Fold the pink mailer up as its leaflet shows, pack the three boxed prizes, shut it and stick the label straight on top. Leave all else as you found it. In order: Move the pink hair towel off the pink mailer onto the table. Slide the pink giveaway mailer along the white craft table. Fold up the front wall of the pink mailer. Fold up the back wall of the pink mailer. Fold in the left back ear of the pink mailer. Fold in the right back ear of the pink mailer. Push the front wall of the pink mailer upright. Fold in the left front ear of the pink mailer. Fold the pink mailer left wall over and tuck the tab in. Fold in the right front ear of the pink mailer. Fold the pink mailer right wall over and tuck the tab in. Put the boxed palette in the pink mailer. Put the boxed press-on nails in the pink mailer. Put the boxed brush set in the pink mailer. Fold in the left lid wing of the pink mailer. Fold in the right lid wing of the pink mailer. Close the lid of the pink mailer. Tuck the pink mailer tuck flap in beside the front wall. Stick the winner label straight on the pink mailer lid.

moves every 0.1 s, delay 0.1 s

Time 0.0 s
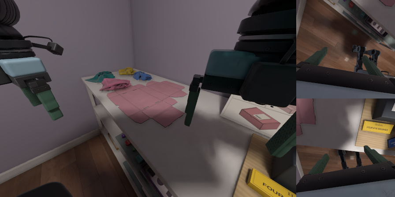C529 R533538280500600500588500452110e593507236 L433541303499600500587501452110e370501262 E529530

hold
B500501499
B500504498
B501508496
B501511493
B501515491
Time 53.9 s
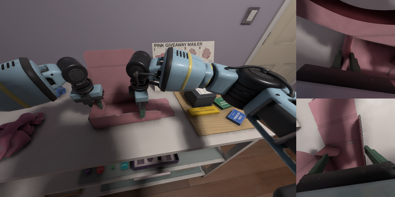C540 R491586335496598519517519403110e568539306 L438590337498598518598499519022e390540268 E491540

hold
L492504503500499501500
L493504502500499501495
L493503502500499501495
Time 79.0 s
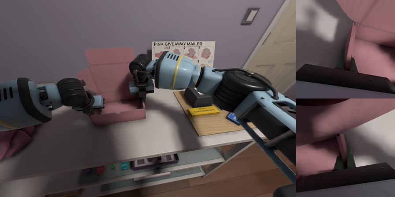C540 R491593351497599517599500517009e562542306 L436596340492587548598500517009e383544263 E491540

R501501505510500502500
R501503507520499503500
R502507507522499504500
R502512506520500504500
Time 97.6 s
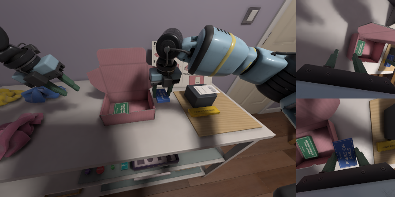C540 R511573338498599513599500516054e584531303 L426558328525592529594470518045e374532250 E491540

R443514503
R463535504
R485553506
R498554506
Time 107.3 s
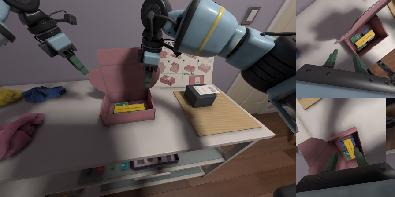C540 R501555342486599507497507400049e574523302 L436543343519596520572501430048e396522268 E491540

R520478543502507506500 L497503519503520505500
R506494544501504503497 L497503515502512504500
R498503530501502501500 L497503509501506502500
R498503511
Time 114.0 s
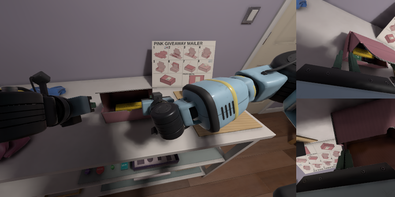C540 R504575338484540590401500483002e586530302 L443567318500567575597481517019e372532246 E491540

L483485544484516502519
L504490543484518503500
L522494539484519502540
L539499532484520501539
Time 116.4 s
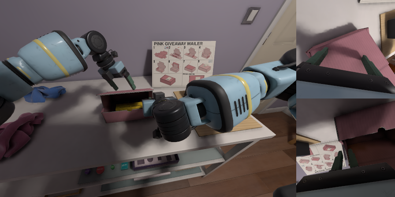C540 R506572331485549586401498483019e587528301 L472571351535593507587470461105e416533281 E491540

R533493502476497512500
R536486508478492508497
R524471506488482492500
R509461502496474480497
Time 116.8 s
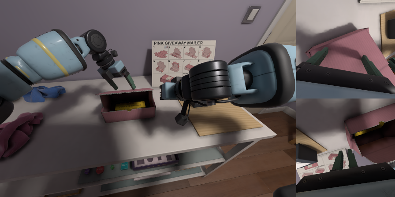C540 R517567330474570567403484480016e609526291 L472570351535593507587471461105e416533281 E491540

R503458499498469477500
R495465498498468477497e489476498
R479477496498467479500e473478508
R465487494498466480500e464483514
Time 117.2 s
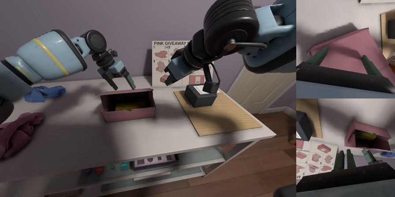C540 R518550331473582550425514436009e610516287 L472571351534594507587471461105e416533281 E491540

R460497494498465482500e459491517
R459502494498465484500e458495516
R459503494498464486500
R461502494498466488491
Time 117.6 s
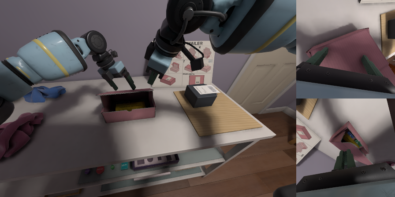C540 R500548328474591532473525407009e592511294 L472571351535594507587471461105e416533281 E491540

R466502495498470491500
R474501496499478494500
R488501498500489497500
hold
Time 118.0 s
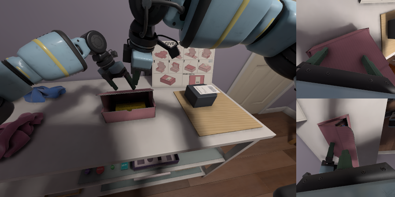C540 R487549325476595519514523404000e576512298 L472571351535594507587471461105e416533281 E491540

R501500500
hold
hold
R501516492500502500500 L503504502501504502500
R501531484500503500500 L505507503501506502500
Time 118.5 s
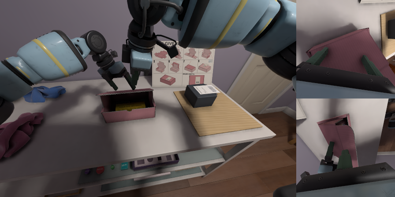C540 R487549325475595519515523404000e575512298 L472571351535594507587471461105e416533281 E491540

R501537481500504500500e507510503 L504506502500504502500
R501538482500504500500e506510503 L502504501501502502500
R501546484e503515505 L501506500505501508500
R501550488e503519506 L501511499508500514500
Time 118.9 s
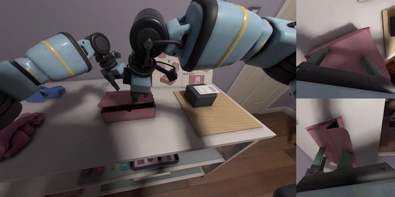C540 R487562319476595521510524403000e578517300 L473573352533594506586473456105e419534282 E491540

R502536494 L502514500506500512500
R501520497499500500500 L501515500502500506500e502500500
R501522496496499499500 L500508500499500498500e499500500
R501532493493498499500 L499505500496500493500e496505499
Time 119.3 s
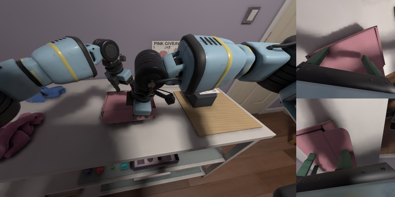C540 R488580314476595521509523403000e579523302 L473578352517597515588491454105e419532282 E491540

R501535494491498498500 L499505500496500494500e497509501
R501534495490498498500 Le498506500
R500527499491499498500
R500519502494499499500
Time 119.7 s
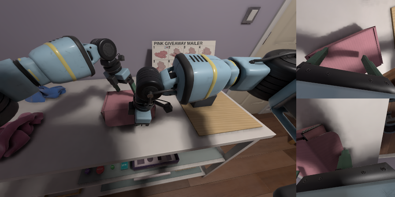C540 R488590312478597511512514402000e578530304 L473577352522597513588486454105e419532282 E491540

R500513502
R500503504499500500500
hold
hold
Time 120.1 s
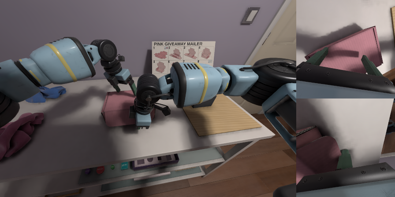C540 R488597312478598504514507401000e577535305 L473578352522597513588486454105e419533282 E491540

R499501503
hold
hold
R499491507501501500500 L499504500496500493500
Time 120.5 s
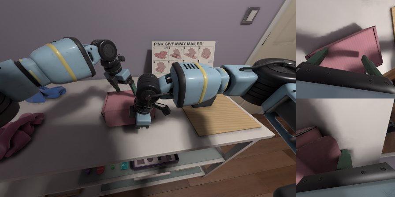C540 R488598312478598503514506401000e577535305 L473578352522597513588486454105e419533282 E491540

R498481512502501500500 L498500500493500489500
R496473515504501501500 L497497500490500485500
R496470515505501501500 L498496500490500483500
R497471514504501501500 L499499499493500488500
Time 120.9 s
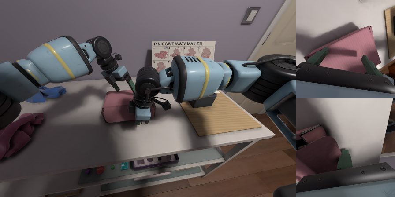C540 R488591315479597506513509401000e577532304 L472575353533594506585473455105e418534282 E491540

R497473513503501501500
R497480515
R496488518499500500500 L501508498
R496495519497500500500
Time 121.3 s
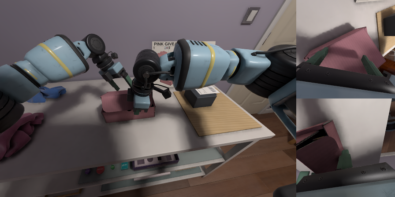C540 R487581320478597510512513401000e576527303 L472573353542591503582464455105e418536282 E491540

R497498517497499500500 L501510498497499499500
R498497512 L502513497500500504500
L503516496502500510500
R499496501 L504517497503500512500
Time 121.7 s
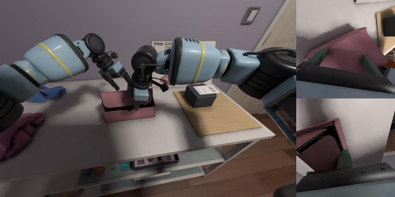C540 R487581325479598505513508401000e574529304 L472573353541591504583465455105e418535282 E491540

R500498497503501501500 L503516498504500510500
R501498493507502502500 L502515499504500508500
R501495488511503502500e510485495 L502515499503499509500
R503489480511503502500 L502513499504499511500
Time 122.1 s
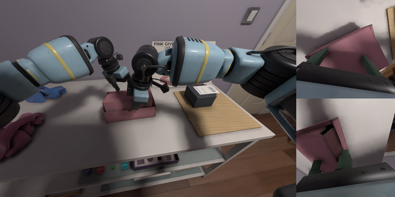C540 R487580324478597511511513402000e575527304 L473576352525596511587483454105e418533282 E491540

R504483474509502501500 L501511499506500512500
R503488482505501500500 L501508500506501512500e507491500
R501496494 L501506500505500511500e509489500
R500501500500500500500 L501504500503500506500e503495499
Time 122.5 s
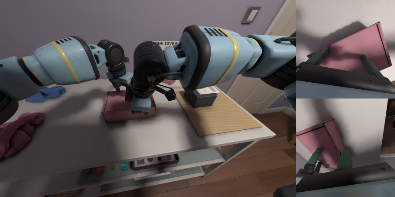C540 R488574315476594524508527404000e579520301 L473579352508598519589502454105e421530282 E491540

L501505500501500502500
hold
hold
hold
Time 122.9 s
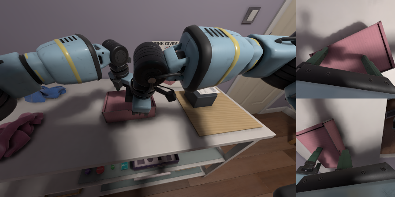C540 R488574315476594525508527404000e579520301 L473579352501597523588510454105e422528281 E491540

R522483508501497501510 L501496500
R544467517503494503500 L497485499500503501468
R555463520506489507500 L476476495500517497500
R556469520510483509503e570511472 L452474490499532493460
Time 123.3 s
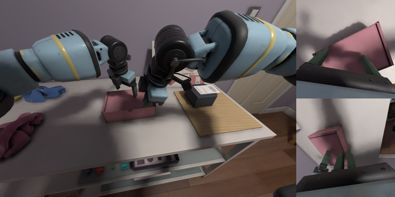C540 R500565319471592526513531406010e589519298 L472574351502597523585510449091e421527281 E491540

R556479521512481510500 L439476489500538491460
R557487522513482510504 L442477488502539490460e453507478
R561495524514483509500 L451479490505539489460e463509480
R563499524516484509504 L459483492507537489469e475511487
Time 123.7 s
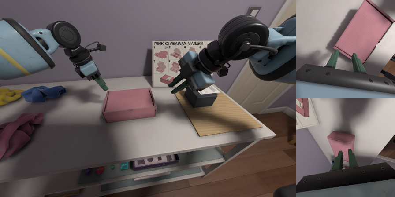C540 R523557328453582531529548417017e620528283 L450565347524596516551501414041e400528272 E491540

R562501523517484509500 L475491495505524493500e488508494
R562500523517485508504 L491497498e497500499
R560501523517486508500e521524467 Le499498500
R558501522518487507504
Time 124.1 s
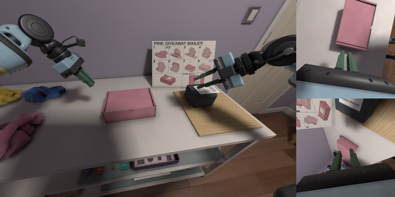C540 R553556340432564536539573443025e638539264 L439560344540591510518503402009e393531268 E491540

R556504522518488507500
R556506522519489507500
R557511522520489507504
R556516521521490507500e497516503
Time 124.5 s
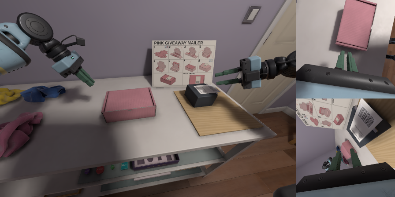C540 R579558349419545537537589472033e643545255 L439560344539591510518503402009e393530268 E491540

R549517519519492507504e493527512
R538516515514494505500
R529514511510497503500e492524513
R518507508506498501500e489527512
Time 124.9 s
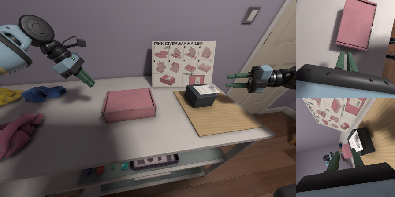C540 R597565357412529537530595497037e641554258 L439561344539591510518503402009e393531268 E491540

R515505507505498501500e485531516
R515506506504499502500e485527515
R509505503e491515509
hold
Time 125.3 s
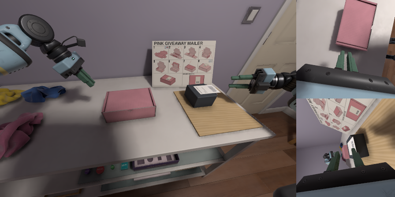C540 R604568359410524537527596504037e635566264 L439560344539591510518503402009e393531268 E491540

hold
L500500500
hold
hold
R489516502500501500500e497513498
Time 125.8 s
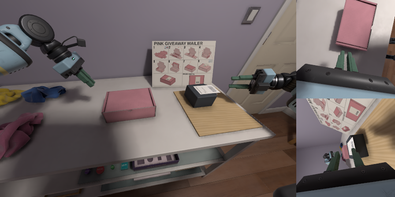C540 R604568359410524537527596504037e634567265 L439561344539591510518503402009e393531268 E491540

R479531504500502500500e494524495
R480529503e494522496
R486517502500501500496e495514499
R480506503
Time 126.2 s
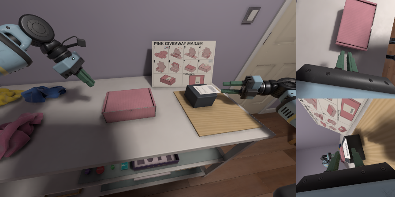C540 R598577360411524539527596503037e633574263 L439561344539591510518503402009e393531268 E491540

R474499504
R482498502
hold
hold
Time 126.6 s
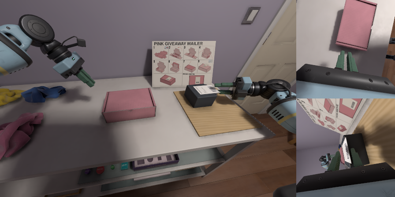C540 R589579361411524540528596503033e631577264 L439561344539591510518503402009e393531268 E491540

R500500500500499500467
hold
R500500500500500500500
hold
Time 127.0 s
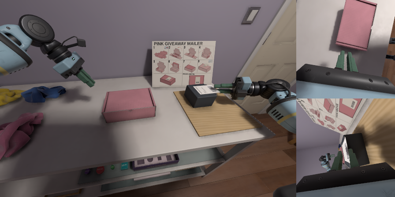C540 R589579361411524539528596503020e631577264 L439561344539591510518503402009e393531268 E491540

hold
hold
hold
hold
R502495501
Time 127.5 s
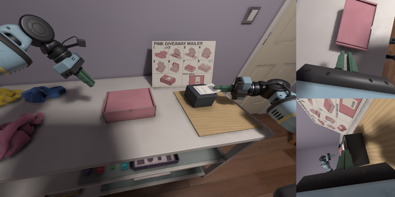C540 R589579361411524539528596503000e631577264 L439561344539591510518503402009e393531268 E491540

R504490501
R507482501
R509474501
R511463501
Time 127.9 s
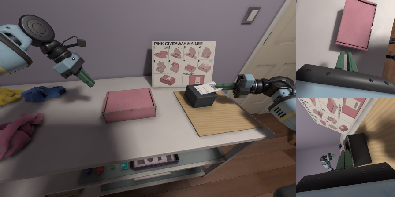C540 R590576361411524539528596503000e631575265 L439561344539591510518503402009e393531268 E491540

R508459501500501500500
R486469497499504499500
R461484493498508497500
R450492490496513496500
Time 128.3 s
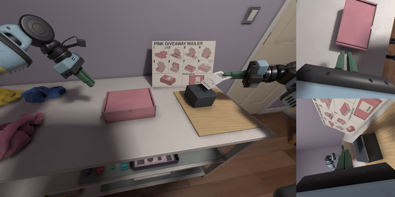C540 R591559361412525541528596502000e633569266 L439561344539591510518503402009e393531268 E491540

R451494490495518495500
R453495491496519495500e513476488
R457497491497516496500e506479498
R461499492497515497500e498489508
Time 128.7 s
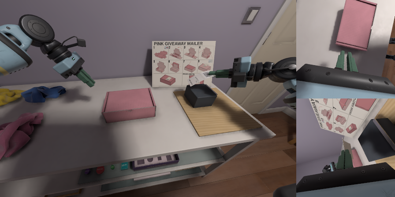C540 R570555357427535559535593488000e639563259 L439561344539591510518503402009e393531268 E491540

R462500492497515497500e491502516
R461500492497516497500e483510526
R461500493497516496500
R456500493497518496500
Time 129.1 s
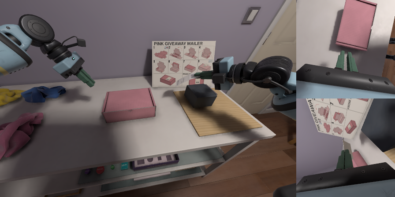C540 R552555354444541572535590476000e635562265 L439561344539591510518503402009e393531268 E491540

R450500492497522496500e447510555
R445499491498524496500e431504560
R443499490499524496500e419496556
R443500489499524496500e418479547
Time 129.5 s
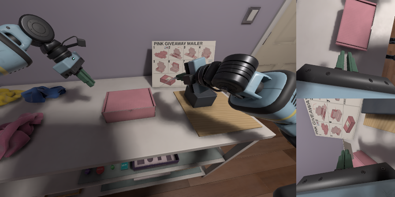C540 R531555350471547583531587462000e613567288 L439560344539591510518503402009e393531268 E491540

R444499489500525496500e419458538
R448501490501523496500e424453525
R453503491501520497500e430448512
R456504491501519497500e433437501
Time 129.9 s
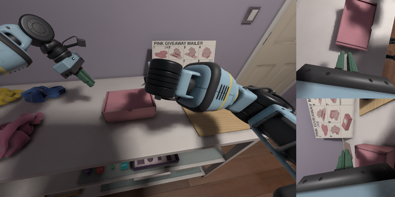C540 R506555345505548588520586453000e577552305 L439560344539591510518503402009e393531268 E491540

R456507491502519497500e429439491
R454509491502520497500e422455480
R457509492502514499500e431473477
R463508493501505500500e455495483
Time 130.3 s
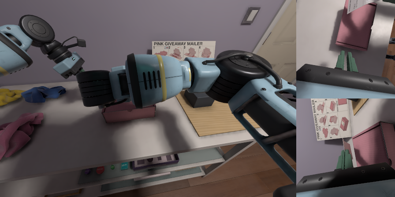C540 R486558341533544583510586451000e545528301 L439561344539591510518503402009e393531268 E491540

R476507495e476508492
hold
hold
R500500500
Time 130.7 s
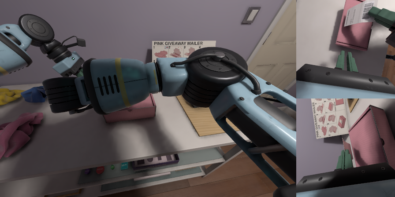C540 R475561339537543582508587451000e532527296 L439560344539591510518503402009e393531268 E491540

hold
hold
R500512497e499502500 L514503504
R500523494e499504500 L529506507
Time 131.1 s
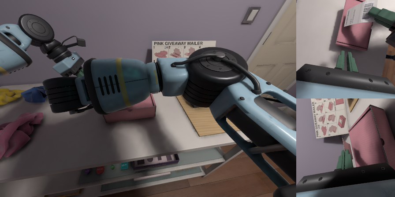C540 R475561339537543582508587451000e532527297 L439560344539591510518503402009e393531268 E491540

R501523492e498505500 L540509510
R502518491e500506501 L545510512500501500500
R501517492e499507501 L549511511
R501517494 L549510512
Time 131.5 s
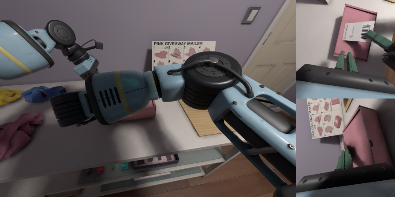C540 R475570335537543582508587451000e531530297 L455564348539592510517503402009e402531274 E491540

R501516496 L548510512
R500514498e499504500 L545512511
R500509499e499500499 L528521506
Re499497499 L509529502
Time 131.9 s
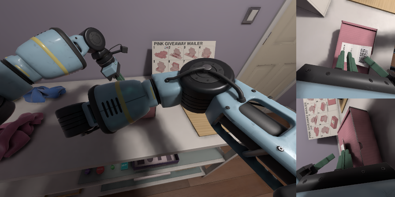C540 R476577333537543582508587451000e530533297 L476569353539592510517503401009e418533281 E491540

L499525501
L498521500
L499509500
L500504499
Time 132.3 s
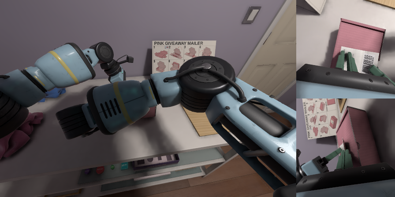C540 R476577333537543582508587451000e530532296 L478579354540591510517503402009e419538282 E491540

L500495500499500500500
L500486500
L500486500
hold
